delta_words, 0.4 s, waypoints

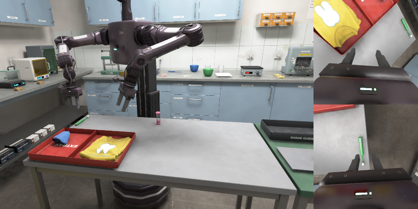R -530 396 1169, 0 100 0, -98 0 21, 37. L -201 344 1003, -40 92 -1, -51 -21 84, 63. Base. Camera 509, -1 32 95, 100 2 0

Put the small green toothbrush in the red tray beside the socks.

R right 8 down 21 away 1 tipaway 0 L right 82 up 4 away 26 tipnear 4 cw 9 tipleft 3 B500500500
